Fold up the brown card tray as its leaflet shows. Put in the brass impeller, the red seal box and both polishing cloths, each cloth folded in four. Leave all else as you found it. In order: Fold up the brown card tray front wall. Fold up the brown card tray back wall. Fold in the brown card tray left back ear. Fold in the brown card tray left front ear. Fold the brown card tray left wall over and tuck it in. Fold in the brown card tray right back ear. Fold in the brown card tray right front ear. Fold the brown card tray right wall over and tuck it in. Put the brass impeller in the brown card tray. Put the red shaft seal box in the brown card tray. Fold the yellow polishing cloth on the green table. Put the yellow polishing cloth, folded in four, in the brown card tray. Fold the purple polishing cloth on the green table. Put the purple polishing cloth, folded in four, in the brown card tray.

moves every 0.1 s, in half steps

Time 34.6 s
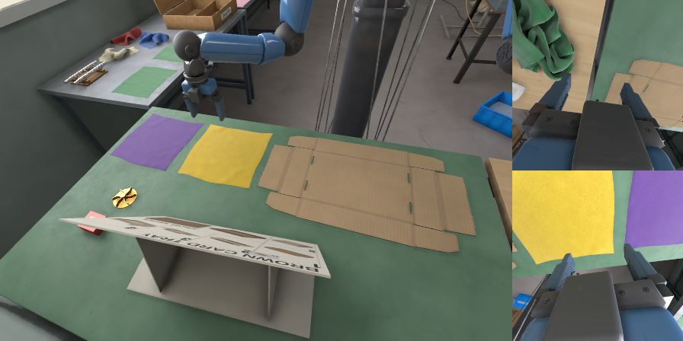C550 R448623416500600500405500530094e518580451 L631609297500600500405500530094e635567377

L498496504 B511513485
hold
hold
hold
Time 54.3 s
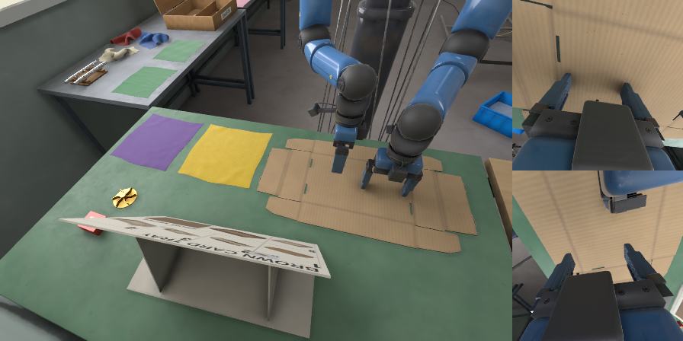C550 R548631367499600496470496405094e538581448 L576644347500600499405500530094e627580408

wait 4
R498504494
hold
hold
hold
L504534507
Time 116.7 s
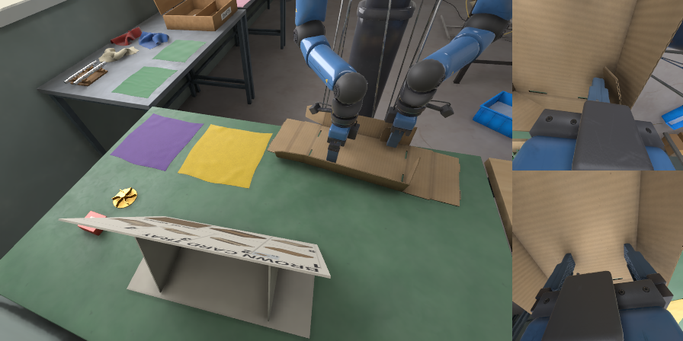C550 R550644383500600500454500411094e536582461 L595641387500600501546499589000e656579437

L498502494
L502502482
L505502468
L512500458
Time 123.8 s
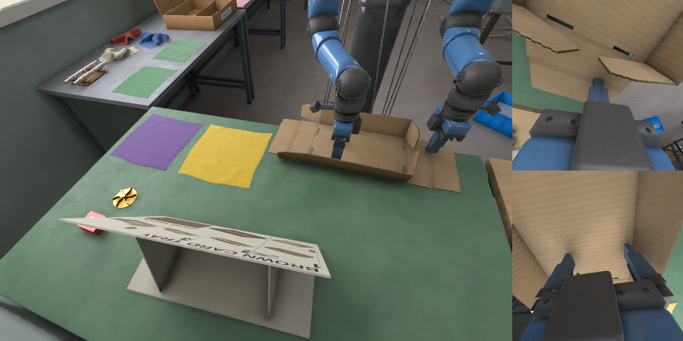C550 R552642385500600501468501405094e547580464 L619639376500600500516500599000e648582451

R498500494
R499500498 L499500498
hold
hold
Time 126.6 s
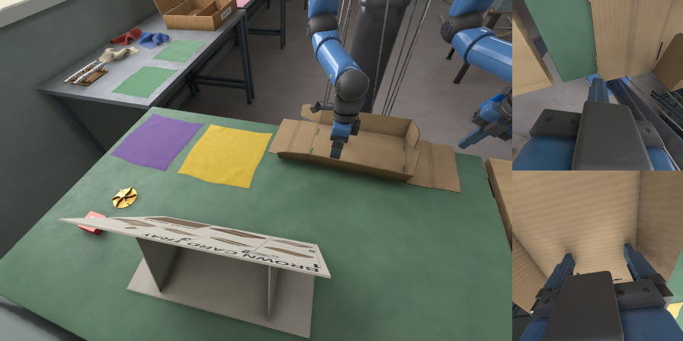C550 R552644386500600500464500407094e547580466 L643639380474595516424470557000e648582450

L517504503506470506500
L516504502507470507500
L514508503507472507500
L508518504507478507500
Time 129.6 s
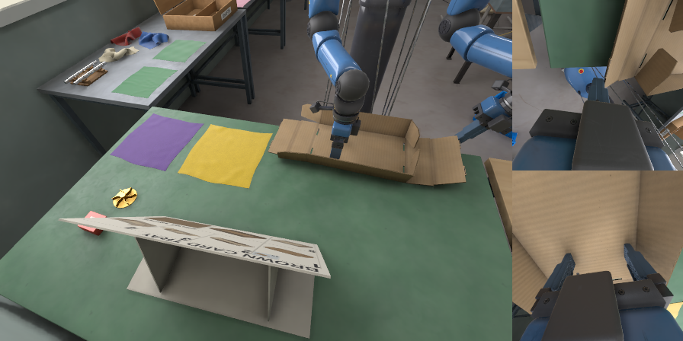C550 R552644386500600500464500407094e547580465 L639635384462591515415459533000e648582453

L483474500
L491492497500500500500
hold
hold
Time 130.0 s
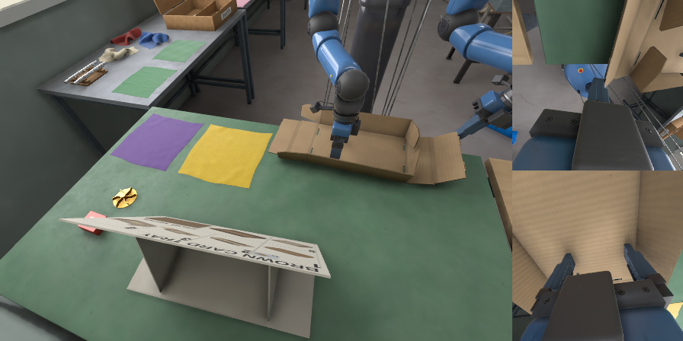C550 R552644386500600500464500407094e547580465 L638632384462592514415460533000e648582454

L487488492500500500512
L477472491499500498526
L472468495499500496500
L472472502499500496540
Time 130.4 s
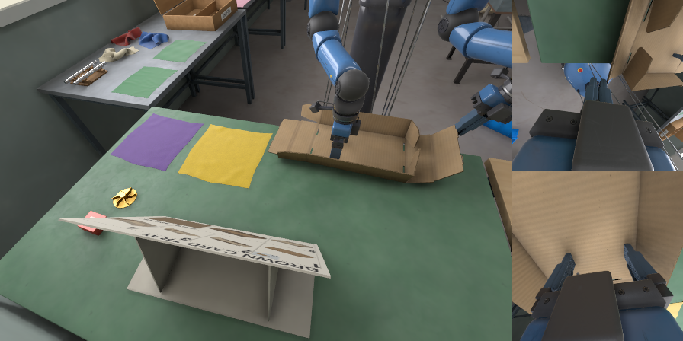C550 R552644386500600500464500407094e547580465 L634627384465593514414462533013e648582454

L471476503498500497500
L466480504498500497532
L460486498499500496500
R500524500 L457492490499500496509
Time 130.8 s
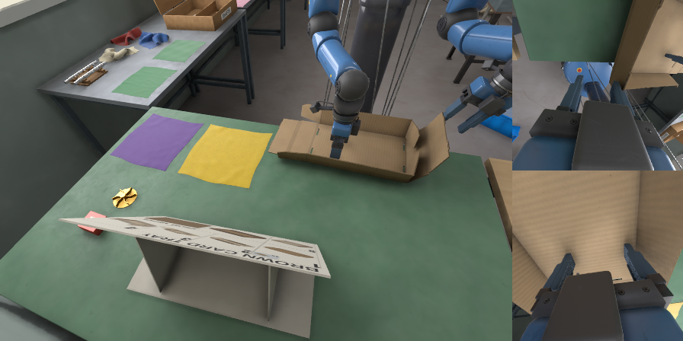C550 R552644386500600500464500407094e547580465 L627622384468594512412466534058e648582456

L452494482
L445496477
L443498473
L447500475
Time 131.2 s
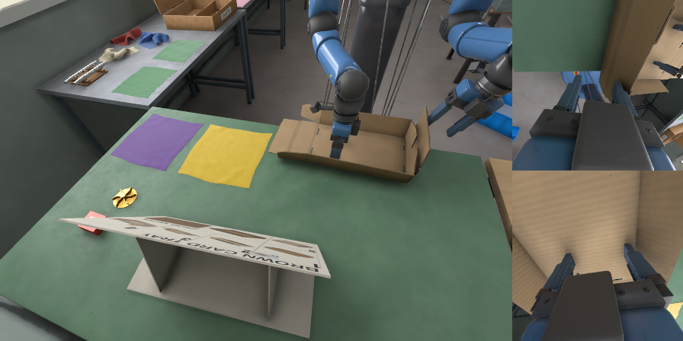C550 R552644386500600500464500407094e547580465 L616621380469594512412466534058e648582451

L464500483
hold
hold
L499502496
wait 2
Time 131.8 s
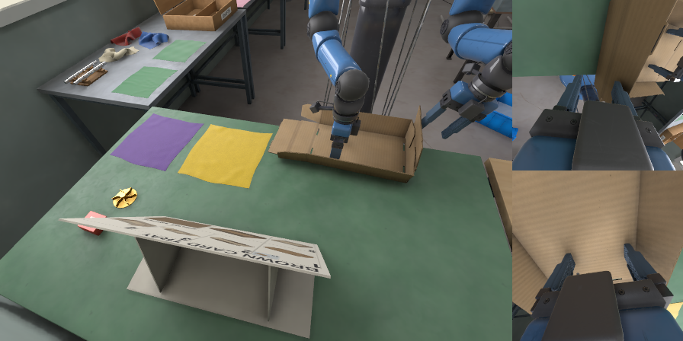C550 R552644386500600500464500407094e547580465 L613621379468594512412466534058e648582448

L498504494
L499504491
hold
hold
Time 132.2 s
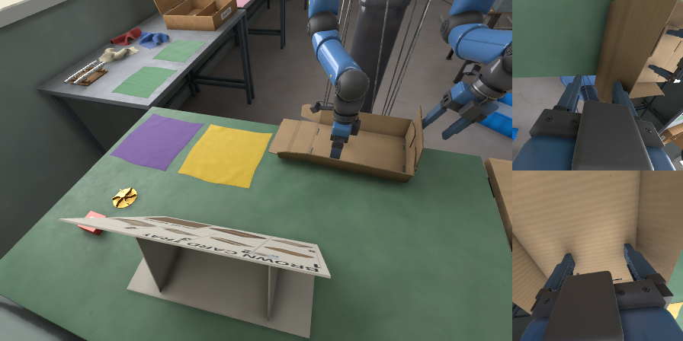C550 R552644386500600500464500407094e547580465 L613621379468594512412466534058e648582448

L479508490
L460514484
L456520481
L462522482500500500497
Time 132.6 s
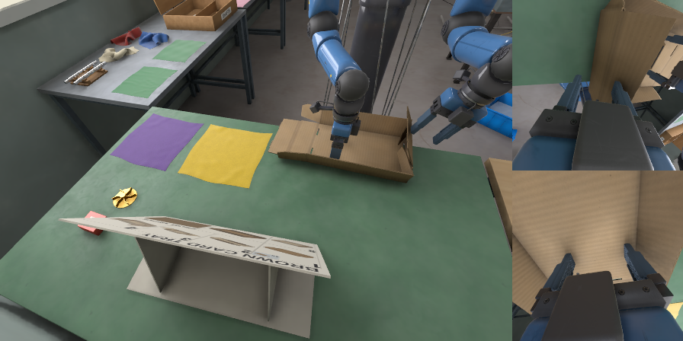C550 R552644386500600500464500407094e547580465 L606624376468594512412466534058e647582445

L468526485
L473528489
L484520491
hold
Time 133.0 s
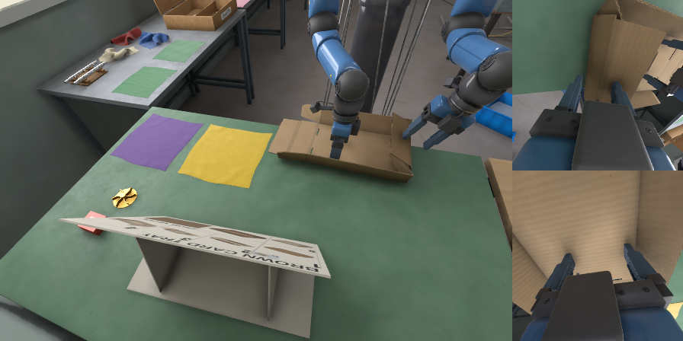C550 R552644386500600500464500407094e547580465 L602627375468594512413465535055e646581443

L497506492
hold
hold
hold
L502504492497498492497
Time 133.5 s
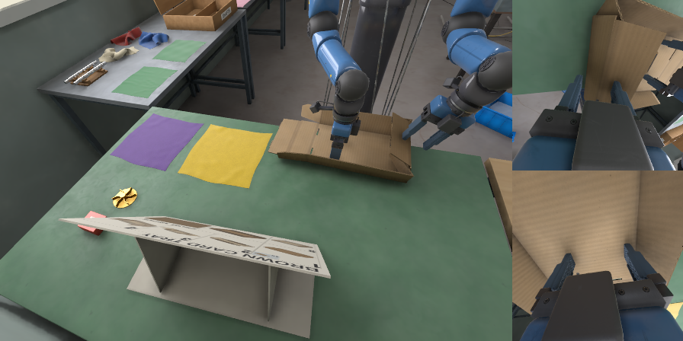C550 R552644386500600500464500407094e547580465 L602627375468594512413465535055e646581443

L508504490494498485491
L508504490493498478500
L504506492492498477485
L501510494492498477500
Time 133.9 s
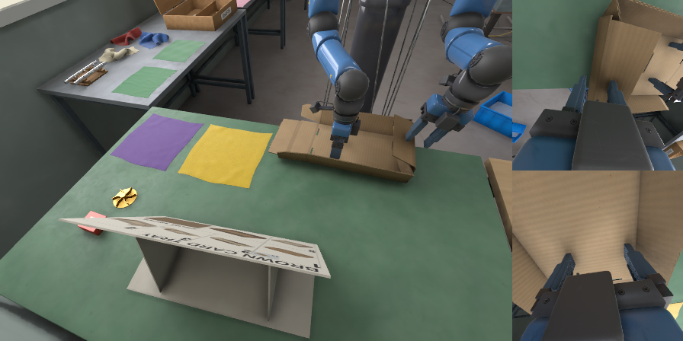C550 R552644386500600500464500407094e547580465 L603627375480598508409478536041e645581443

L498512494492498477500
L498512494494498485500
hold
hold
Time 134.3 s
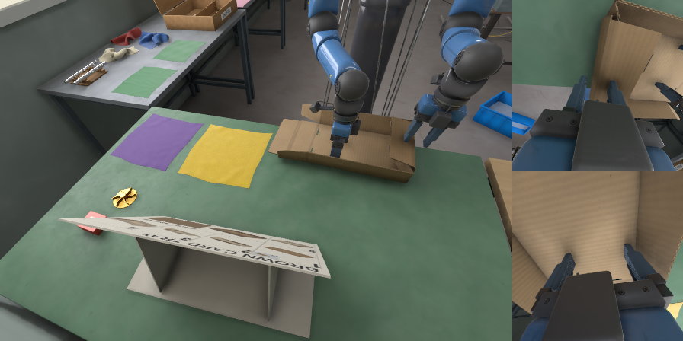C550 R552644386500600500464500407094e547580465 L602627375489599504408488536041e644581442

L506504494502500503500
L508498494505500511500
L509496496505498511500
L508496497503498508500
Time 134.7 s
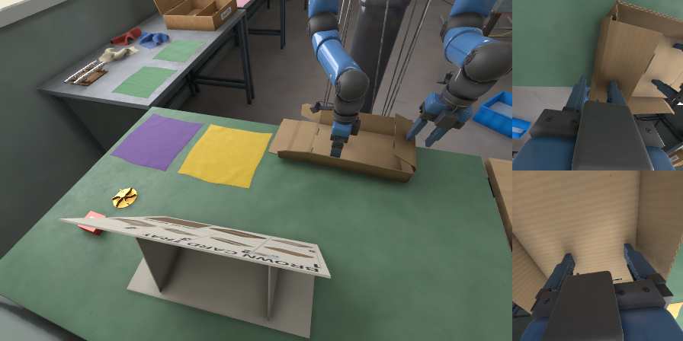C550 R552644386500600500464500407094e547580465 L604626374482598506409481536041e645581443

L504500499502500503500
hold
L500504500
hold
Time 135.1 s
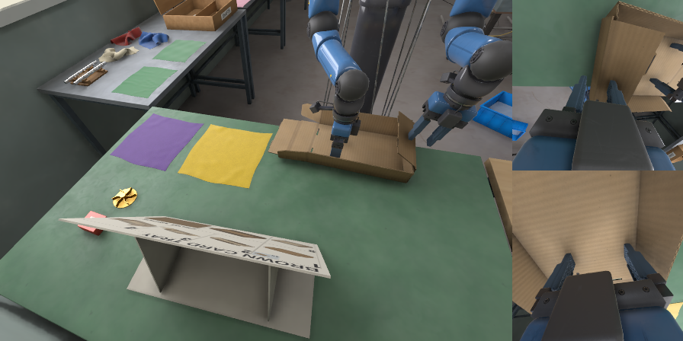C550 R552644386500600500464500407094e547580465 L604625374480598507409479535040e645581443

hold
L497502499
L493500500502500499504
L488498501501500497500
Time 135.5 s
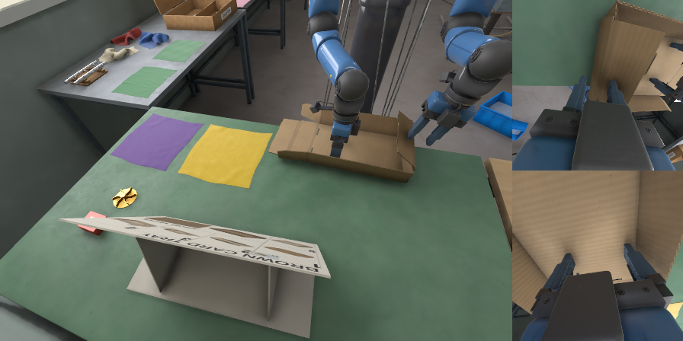C550 R552644386500600500464500407094e547580465 L603625375481598507409479535040e645581443

L488500501499500496500
L488504501496500491500
L490510500495500486495
L492516498495500486500
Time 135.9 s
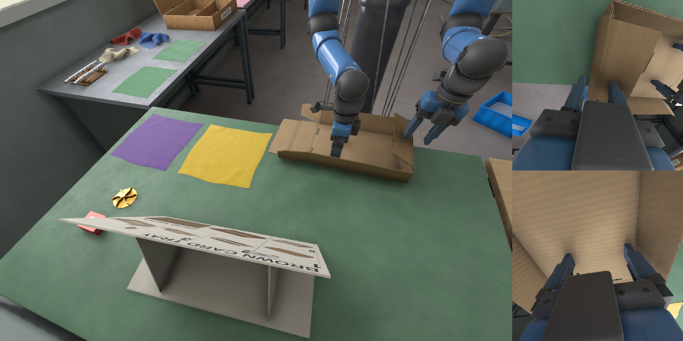C550 R552644386500600500464500407094e547580465 L602625376487599505407487536044e644581443

L492518498494500487500
L493514497
hold
hold
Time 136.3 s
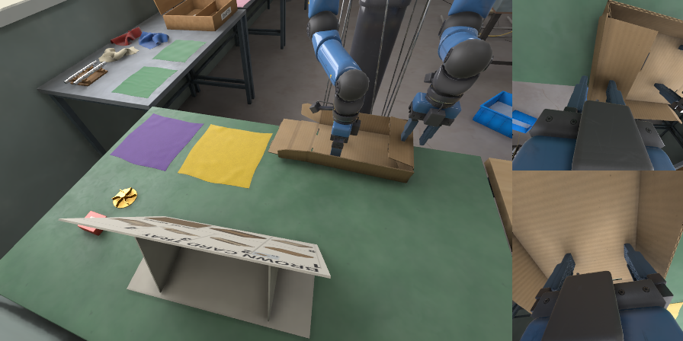C550 R552644386500600500464500407094e547580465 L600626376493600502407492536038e644581443

L501510494501500497500
hold
hold
L501510494501500497497
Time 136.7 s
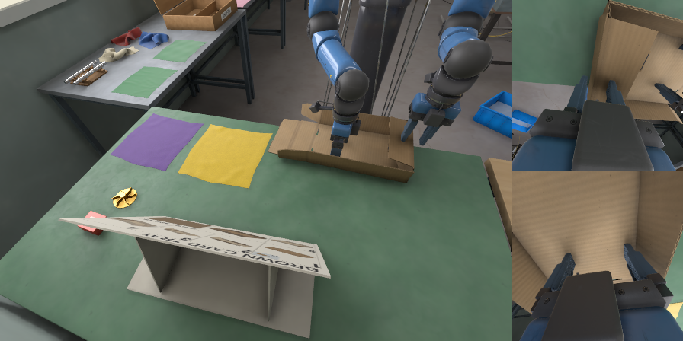C550 R552644386500600500464500407094e547580465 L600626376493600502407493536038e643581443

L499512496
L499518496498500494500
L498522497497500492500
L498522497498500494495
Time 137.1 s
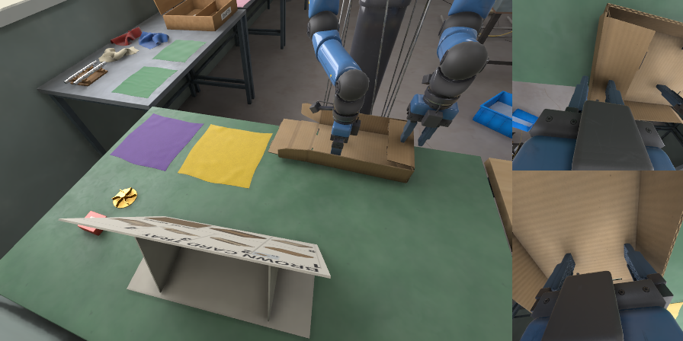C550 R552644386500600500464500407094e547580465 L600627376495600501407495536035e643581442

L499524496498500494500
L499526496498500494500
L499528496498500494497
L498504494501500502500
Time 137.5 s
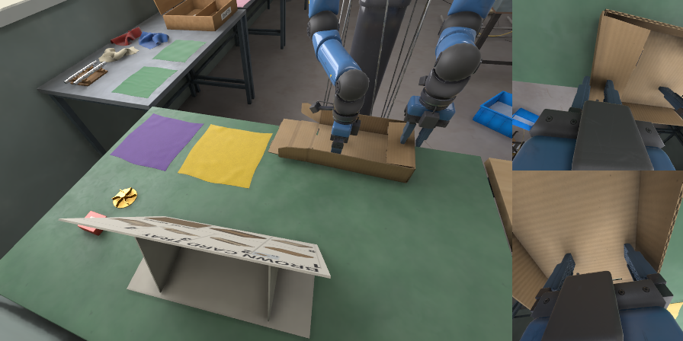C550 R552644386500600500464500407094e547580465 L600629376498600500407498536029e643581442

hold
L501500494500500500500
hold
L499506496
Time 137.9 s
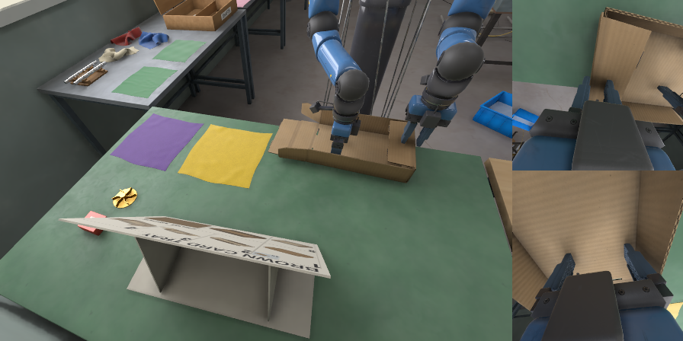C550 R552644386500600500464500407094e547580465 L600628376497600501407497537029e643581442

hold
L499502496
hold
hold
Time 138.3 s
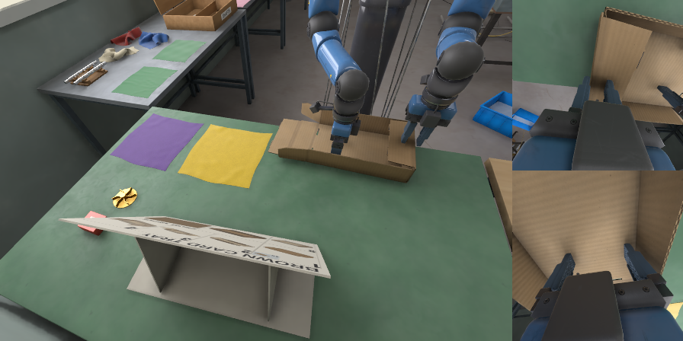C550 R552644386500600500464500407094e547580465 L600628376497600501407497537029e643581442

hold
L499502496
hold
hold
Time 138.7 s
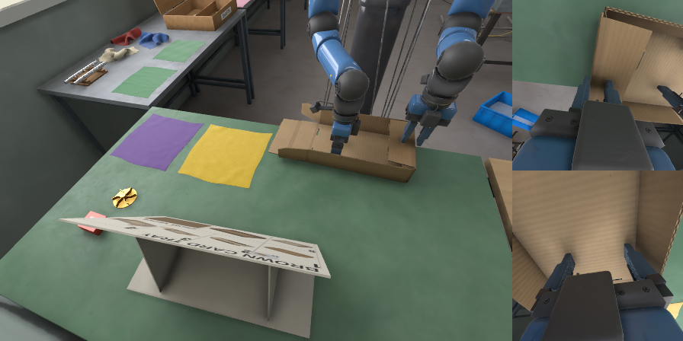C550 R552644386500600500464500407094e547580465 L600627376497600501407497537029e643581442

hold
L499504496500500500509
L499506496499500496500
L501506494500498493500
hold
